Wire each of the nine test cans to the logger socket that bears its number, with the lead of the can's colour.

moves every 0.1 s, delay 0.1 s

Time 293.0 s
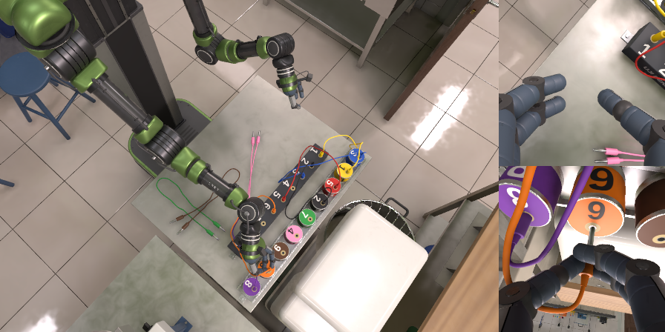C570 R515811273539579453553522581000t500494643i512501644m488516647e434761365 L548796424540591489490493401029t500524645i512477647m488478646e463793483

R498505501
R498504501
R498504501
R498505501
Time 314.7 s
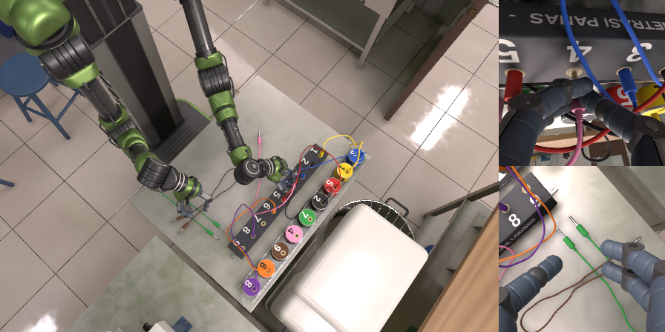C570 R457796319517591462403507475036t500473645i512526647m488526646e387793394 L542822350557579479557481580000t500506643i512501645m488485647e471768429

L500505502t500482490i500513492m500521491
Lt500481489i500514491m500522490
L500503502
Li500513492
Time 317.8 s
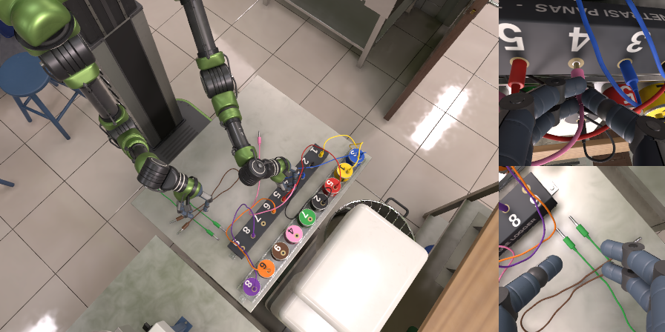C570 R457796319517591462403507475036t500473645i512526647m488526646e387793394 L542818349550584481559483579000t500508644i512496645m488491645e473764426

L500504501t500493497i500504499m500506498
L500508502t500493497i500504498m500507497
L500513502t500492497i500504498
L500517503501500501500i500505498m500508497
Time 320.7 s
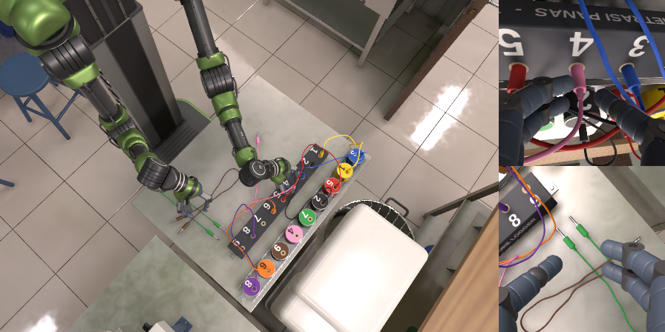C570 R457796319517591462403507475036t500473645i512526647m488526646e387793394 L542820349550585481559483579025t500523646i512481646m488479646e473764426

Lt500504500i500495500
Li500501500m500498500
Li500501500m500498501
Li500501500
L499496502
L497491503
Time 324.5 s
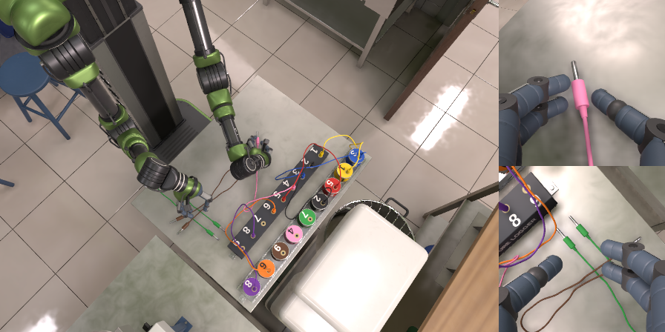C570 R457796319517591462403507475036t500473645i512526647m488526646e387793394 L511837399497559581592532479018t500517644i512482646m488480646e468774436

Lt500498501i500505500m500504500
Lt500499501i500505500m500505500
Lt500499501i500505500m500505500
L498503503500500501500t500499501i500505500
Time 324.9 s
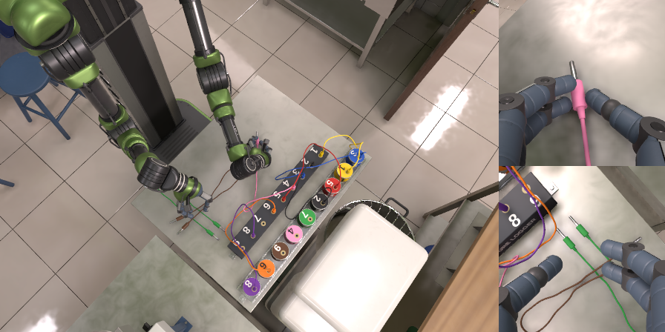C570 R457796319517591462403507475036t500473645i512526647m488526646e387793394 L512837400497559581592532479009t500512644i512487647m488484646e468774436

Lt500503501i500505500m500505500
L499503503i500505500m500501500
Lt500502501i500502500
Lt500492497i500506497m500507497
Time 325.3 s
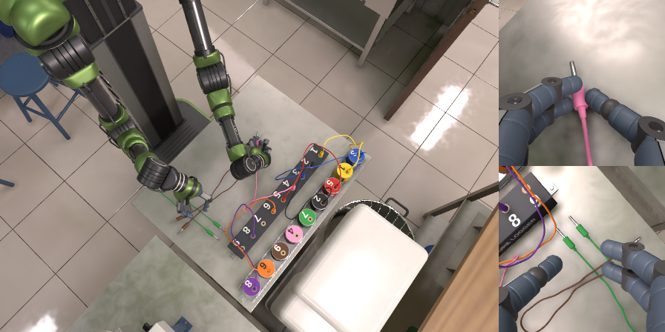C570 R457796319517591462403507475036t500473645i512526647m488526646e387793394 L511837400497559581592533479005t500512644i512493647m488486647e468774436

Lt500483492i500512493m500514494
Lt500478488i500516491m500520491
Lm500521491
L499502503t500484491m500522491
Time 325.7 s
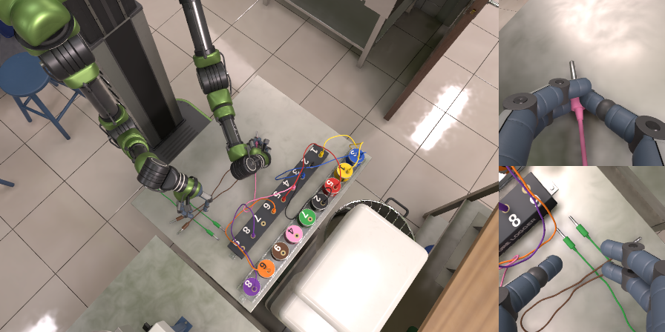C570 R457796319517591462403507475036t500473645i512526647m488526646e387793394 L511837400497559581592533479000t500506642i512500643m488485646e468774436

Lt500485492i500509495
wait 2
L499498502499500499500
L500493501497500499500
L501483498494499499500
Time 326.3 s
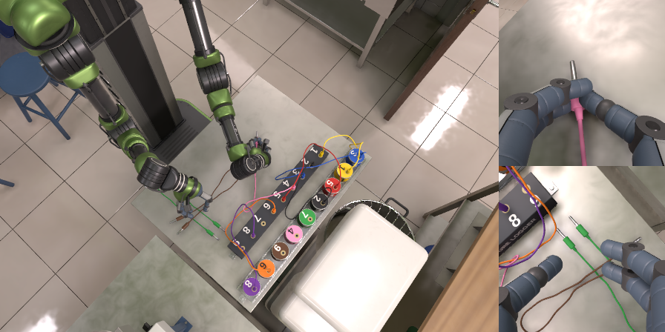C570 R457796319517591462403507475036t500473645i512526647m488526646e387793394 L511837400497559581592533479000t500506642i512501643m488485646e468775437

L503473494491498498500t500490495i500505497m500519492
L506464486486497497500t500496499i500501500m500514495
L510458478482496496500t500498500i500499501m500512496
L514454468478495495500t500496499m500512495
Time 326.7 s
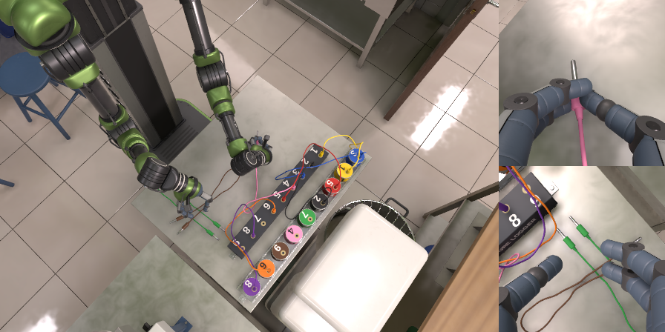C570 R457796319517591462403507475036t500473645i512526647m488526646e387793394 L512830397497566575593529478000t500507643i512500643m488486647e467778440

L517452461475494495500t500494498i500501499
L519452456473494494500
L520453454472494494500
L521456452472494494500
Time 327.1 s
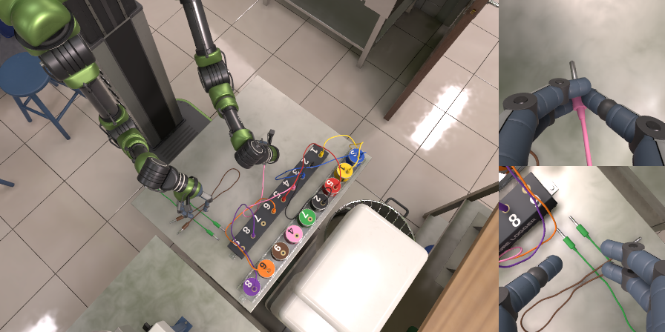C570 R457796319517591462403507475036t500473645i512526647m488526646e387793394 L517815384497585553596517477000t500508644i512499643m488486646e470776438

L521458450472494494500
L522462448472494494500
L523466447471494494500
L524473445471494494500
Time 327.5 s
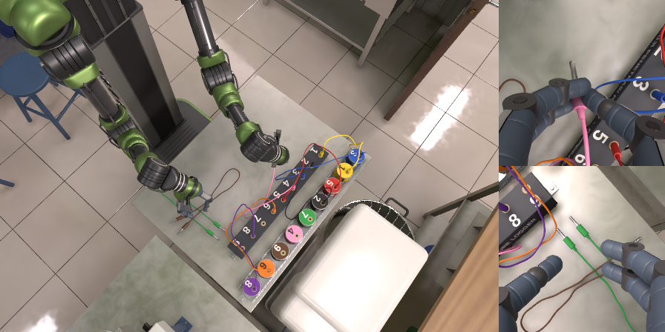C570 R457796319517591462403507475036t500473645i512526647m488526646e387793394 L525801366501597523598504481000t500508644i512499643m488486647e474770433

L524480443471494494500t500491497i500503499m500514495
L524490441471494494500t500489495i500505498m500516494
L525499440471495494500t500487494i500507497m500518493
L525506439471495494500t500485492i500508496m500520491
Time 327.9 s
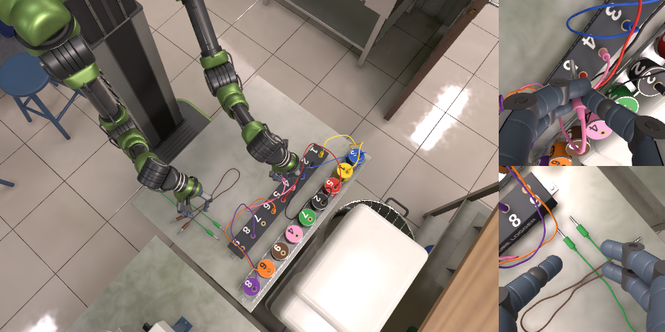C570 R457796319517591462403507475036t500473645i512526647m488526646e387793394 L532794348506600494599493488000t500508644i512499643m488486647e477765429

L524510440471494494500t500483491i500510495m500522490
L523514445473494494500t500482490m500523489
L520518452475495494500i500510495
L514523465480496495500
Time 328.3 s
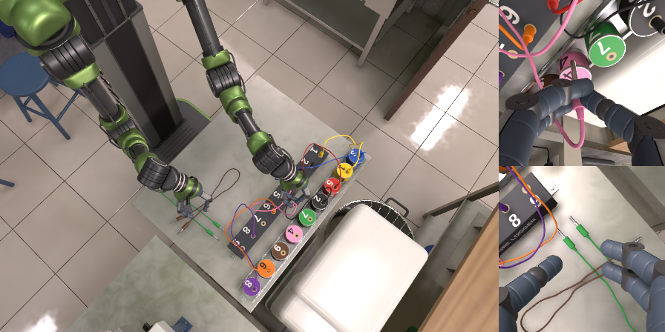C570 R457796319517591462403507475036t500473645i512526647m488526646e387793394 L541796324515590459599484500000t500507643i512502643m488486647e479760425

L509526477485497497500
L504524488490499498500
L502518495
L500510499497500499500t500488495i500505497m500520491
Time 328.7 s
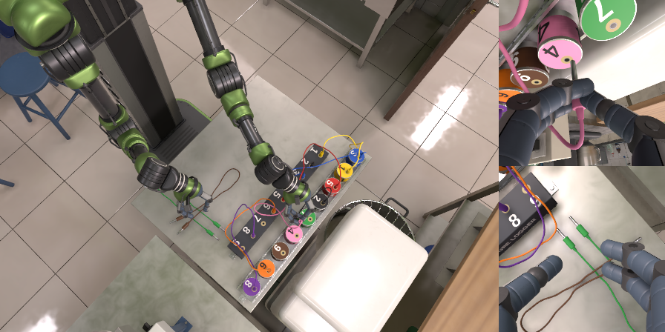C570 R457796319517591462403507475036t500473645i512526647m488526646e387793394 L546804313520580443598481507000t500507643i512502643m488486647e481756422

Lt500494498i500501499m500515493
Lt500496499i500499500m500514494
Lt500495498
Lt500494498i500501500m500513495
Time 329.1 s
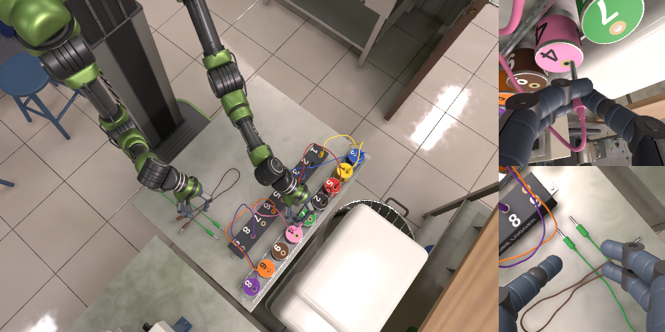C570 R457796319517591462403507475036t500473645i512526647m488526646e387793394 L546807312520578441598480508000t500508644i512501643m488486647e481756422

hold
R500500501 L500498502
R500502501e501503499 Le501502499
R500507502e501508499 Lt500492497i500502499e501507500
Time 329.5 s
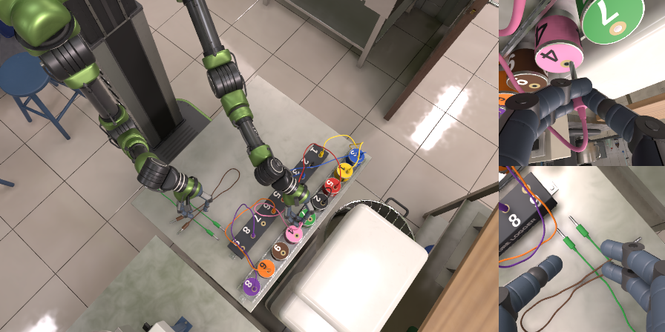C570 R457796319517591462403507475036t500473645i512526647m488526646e387793394 L546807312521578441598480507000t500509645i512500644m488487647e481756422

R499511502e501513499 Le500513500
R500515502e501517499 Le500517500
R500518501e501520499 Le500520500
R500521501e501522499 Le501522500
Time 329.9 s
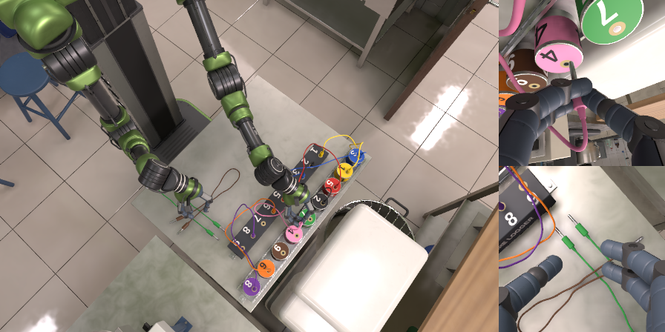C570 R457800319517591462403507475036t500473645i512526647m488526646e386797394 L546807312521578441598480508000t500508645i512500644m488487647e480760422

R500523501e501524499 Le501523499
R499524501e501525499 Le501523499
R499524501e501525499 Le501522498
R500523501e501524499 Le501520498
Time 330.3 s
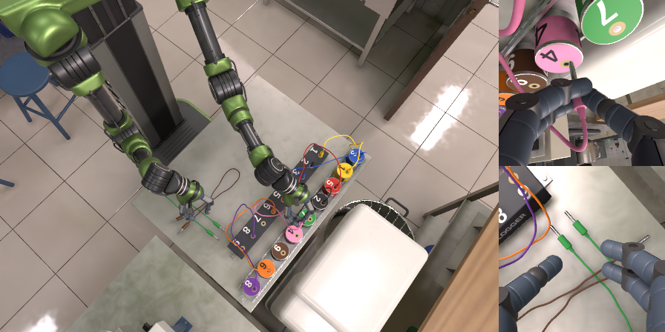C570 R457807319517591462403507475036t500473645i512526647m488526646e387805394 L546807312521578441598480508000t500508645i512500644m488487647e480768422

R500520501e501521499 Le502518497
R500517501e501518499 Le502515497
R500513502e501514499 L500499501e501511498
R500509502e501510499 Le501507498
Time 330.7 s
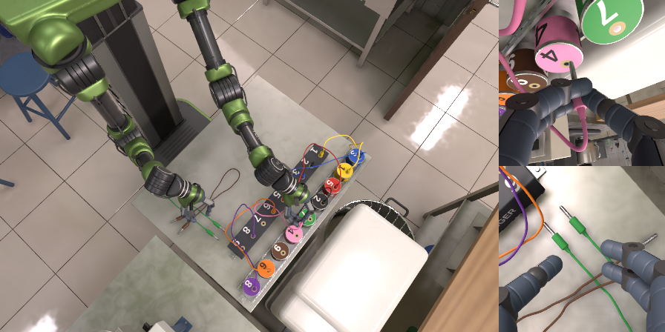C570 R457815319517591462403507475036t500473645i512526647m488526646e387812394 L546807312521578441598480507000t500508645i512500644m488487647e481775422

hold
hold
hold
hold
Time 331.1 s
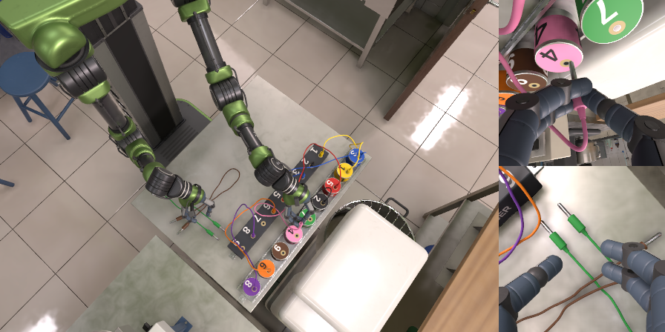C570 R457818319517591462403507475036t500473645i512526647m488526646e387815394 L546806312521578441598480507000t500508645i512500644m488487647e481777422

R499500501 L502500496501499501500
L505502491502499501500
L506505488
L505507490502500501500
L503506494
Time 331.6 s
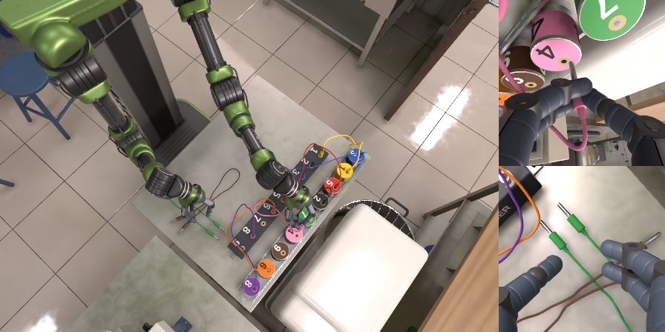C570 R457818319517591462403507475036t500473645i512526647m488526646e387815394 L547807309520579443598481508000t500508645i512500644m488487647e482772419

hold
Lt500490495m500511496
hold
hold
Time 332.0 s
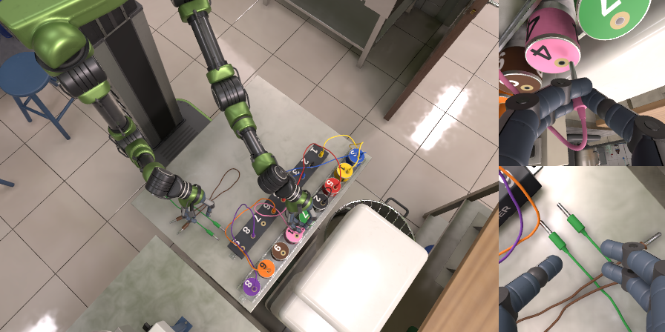C570 R457818319517591462403507475036t500473645i512526647m488526646e387815394 L548809307520580444598481508000t500508645i512500644m488486647e483769416

hold
L496499500500502498500
L493499499501504497500
L491500498502506496500
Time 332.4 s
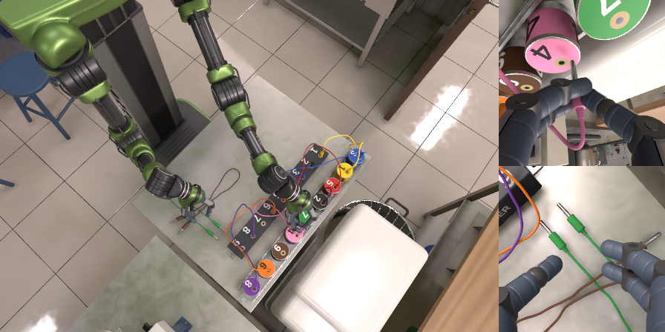C570 R457818319517591462403507475036t500473645i512526647m488526646e387815394 L548809307520580444598481508000t500507644i512500644m488486647e483769416

R500499501 L491501497502506496500
L493502496
L496503495
L499504496
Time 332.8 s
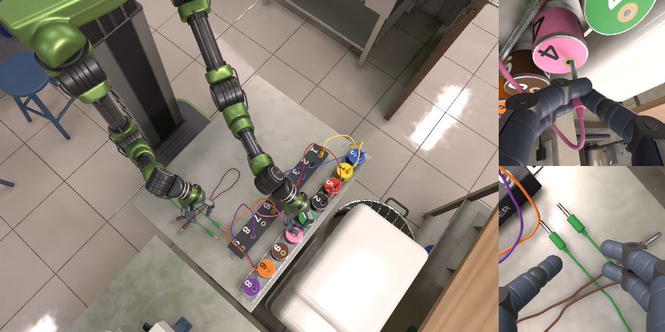C570 R457818319517591462403507475036t500473645i512526647m488526646e387815394 L545810306520580444597476500000t500507644i512500644m488486647e481770416

L500505498
L500505500
L500505502
L500505503
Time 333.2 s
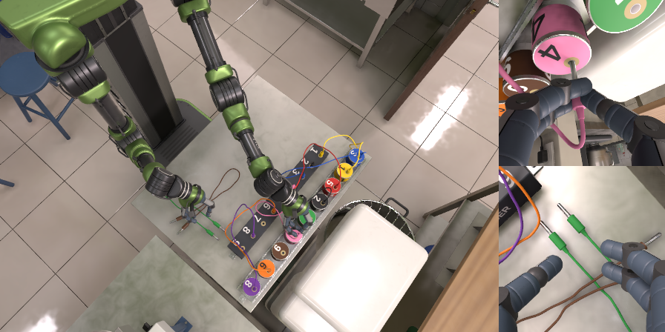C570 R457818319517591462403507475036t500473645i512526647m488526646e387815394 L545812304520580444597476500000t500507644i512500644m488486647e482767415

L500505503
L500504502
L499504502
L499505502i500503498m500513495
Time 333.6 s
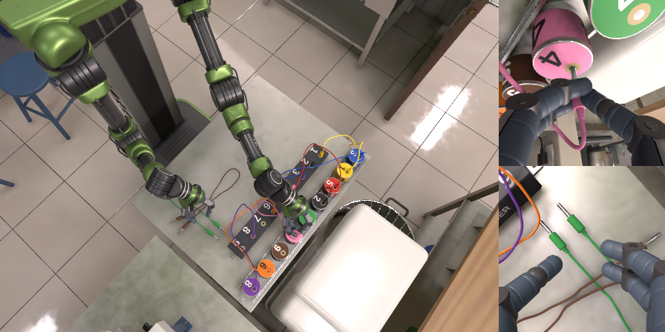C570 R457818319517591462403507475036t500473645i512526647m488526646e387815394 L545813304520580444597476500000t500507644i512500644m488486647e482767415

L499507503t500488494i500505497m500515494
L500509503t500486493i500507497m500517493
L500510503t500484491i500508496m500518492
L500507502501500500500t500482490i500510495m500520491
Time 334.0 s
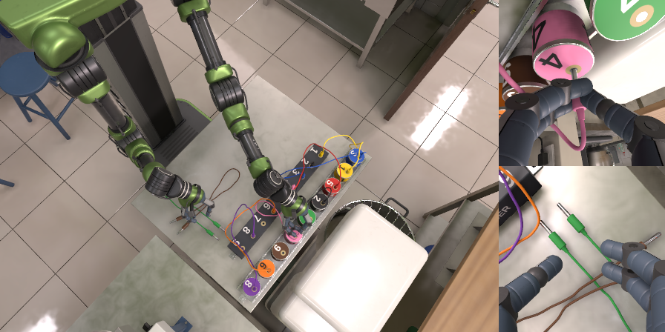C570 R457818319517591462403507475036t500473645i512526647m488526646e387815394 L545815304520580443597476500000t500507644i512501643m488486647e482767415

Lt500480488i500511494m500522490
Lt500480489
hold
hold
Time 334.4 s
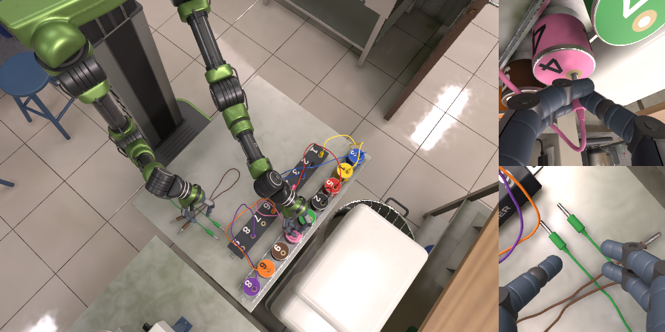C570 R457818319517591462403507475036t500473645i512526647m488526646e387815394 L545816304520580444597476500000t500506643i512502643m488486647e482766415

L500502503t500490495i500505497m500511496
L500500502500500500500t500501500i500501500m500501500
L499497502498498501500t500502500i500498500m500499500
L499494500496497501500t500502500i500497500m500497500
L499491499494495502500t500503500i500496500m500496500
L498488498494495502500t500502500
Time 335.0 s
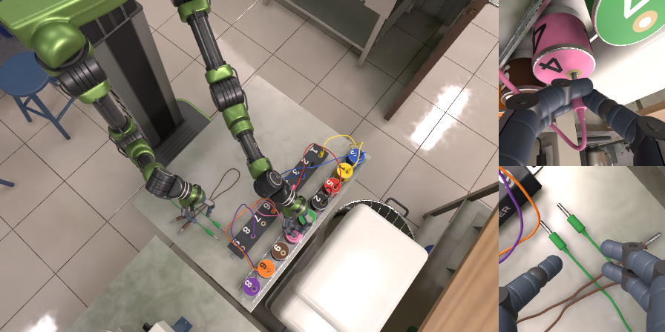C570 R457818319517591462403507475036t500473645i512526647m488526646e387815394 L545815304520579443597477502000t500509643i512501643m488484647e482768415

hold
L499494501498498501500m500501500
L500497502499499500500m500503499
Li500498501m500503500
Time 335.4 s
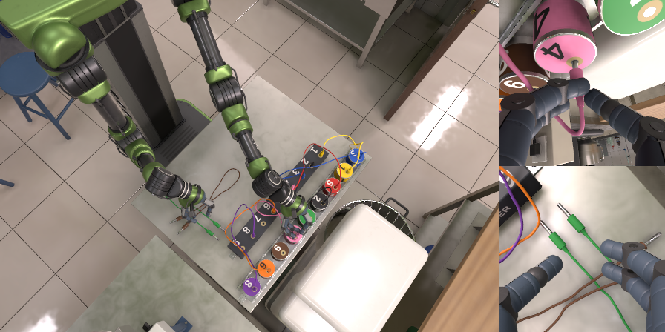C570 R457818319517591462403507475036t500473645i512526647m488526646e387815394 L545813303521577440597479507004t500511643i512498643m488481647e481768415

hold
Li500498500m500501500
L500500502t500500502i500498503m500506499
L500501502
L500502502t500499502m500506500
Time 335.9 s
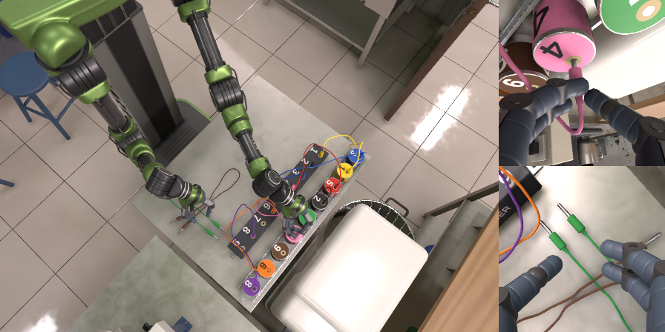C570 R457818319517591462403507475036t500473645i512526647m488526646e387815394 L545812303522577439597479508003t500511644i512497643m488485647e481768415

L500505502t500497500m500505500
L500508502t500495500i500498502m500499500
L500513502t500493497i500501500m500505498
L499517502t500478488i500513493m500517492
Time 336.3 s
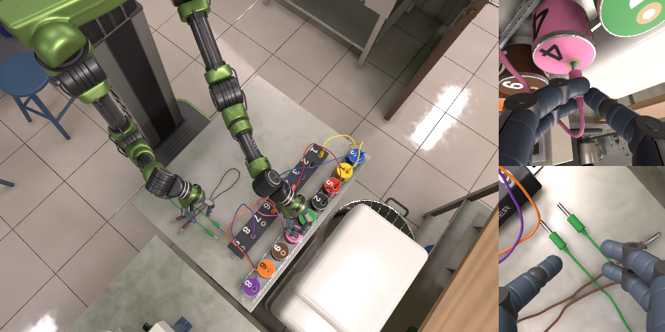C570 R457818319517591462403507475036t500473645i512526647m488526646e387815394 L545813304522576439597479508000t500510646i512498645m488490647e481768415

L499521502t500467476i500523485m500528485
L499523503t500464472i500525483m500531482
L499524504
L498521504t500469478i500518488m500527485
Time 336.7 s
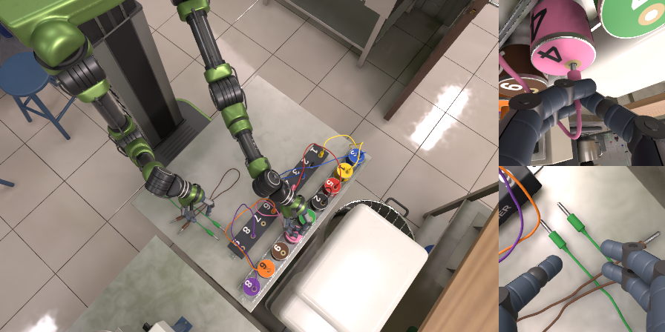C570 R457817320517591462403507475036t500473645i512526647m488526646e387815394 L545814303522575437597478509000t500506642i512505642m488492645e482767415

L496508503t500477486i500511493m500522488
L495498504t500481489i500508495m500519490
L495493504t500484492i500505497m500516492
L495492504t500487493i500503498m500513493
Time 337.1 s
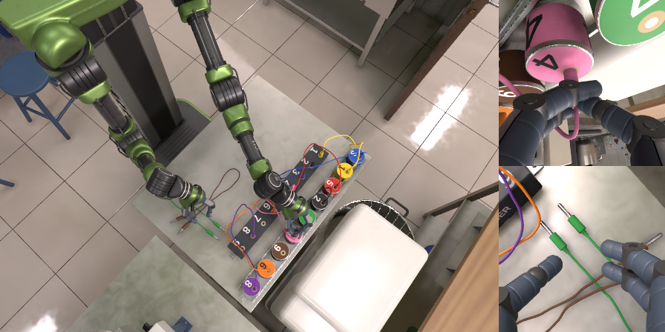C570 R458818319517591462403507475036t500473645i512526647m488526646e387815394 L546816303522576439597479509000t500501640i512509639m488495644e482767415

L495492504
Lt500485492i500506497m500516491
hold
Lt500483490i500507496m500517490
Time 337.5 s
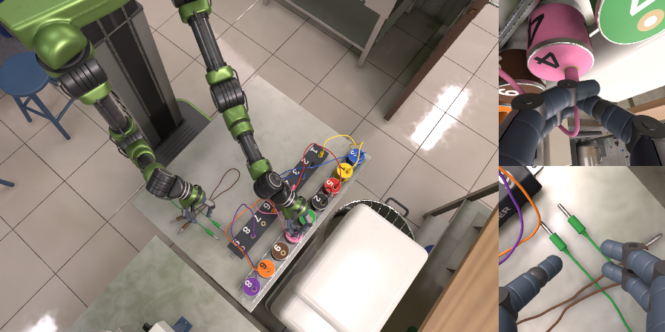C570 R458818319517591462403507475036t500473645i512526647m488526646e387815394 L546815303522577440597479508000t500502641i512507641m488493646e481768415

Lt500482489i500508495m500518489
L496494503
R499496503498498500500 L496497503t500492495i500499500m500510494
R499494504495494500500 L496499503t500510502i500481505m500494499
R498493506491487500500 Lt500523504i500474505m500482500
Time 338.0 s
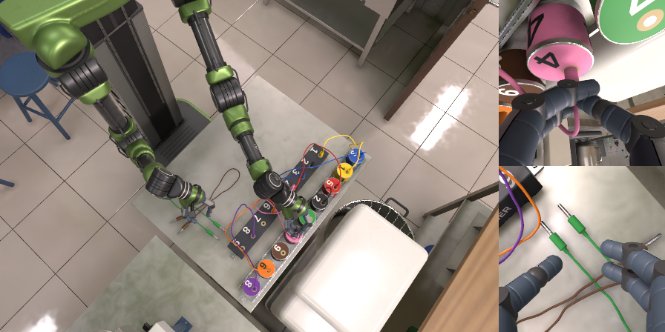C570 R458817319517591461404507474036t500473645i512526647m488526646e386815394 L546815303522577440597479509000t500502641i512506641m488493646e481768415

R497495508486481499500 Lt500526504i500473505m500480500
R497500511481473499500 L497495504t500526504i500471506m500482500
R497507512477468499500 L498491504t500510502i500477504m500492501
R497513513474463500500 L497481508t500502501i500489502m500498501
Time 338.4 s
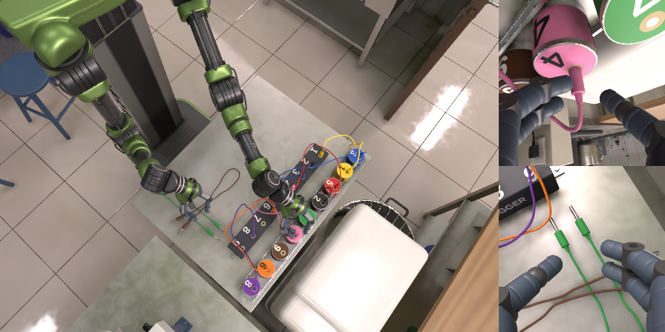C570 R457816321528583452413501451036t500473645i512526647m488526646e383816398 L545815304522577439597479508034t500528645i512480646m488474646e481768415

R497515513472461500500 L496471513t500498500i500496500m500500501
R499518511472461499500 L495458516i500501500m500501500
R504522507473463499500 L495450516
R512526498480472499500 L496449513
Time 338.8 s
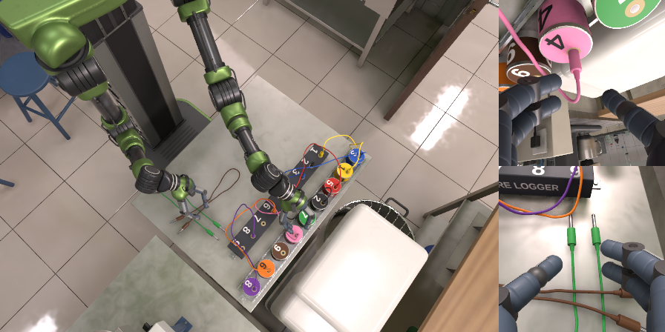C570 R457821324549568446438483423036t500473645i512526647m488526646e376816407 L544807307522577439597479508037t500528645i512473647m488473647e480774419

R518527490487481500500 L497456510
R518523488493491500500 L498467506
R514516490497496500500 L499477504
R508508496
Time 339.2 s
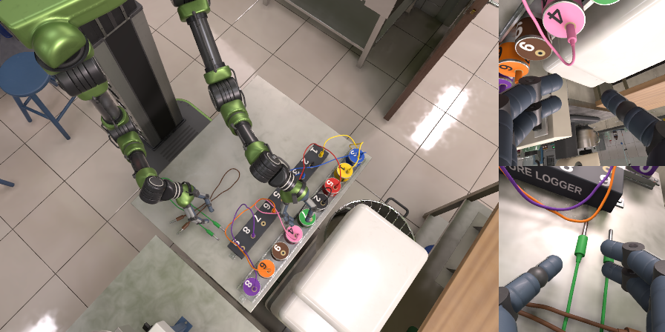C570 R462830322564558449460467414036t500473645i512526647m488526646e377816407 L543791310522577439597479508036t500527645i512474647m488474647e480775419

R503502499 L499493502
hold
hold
hold
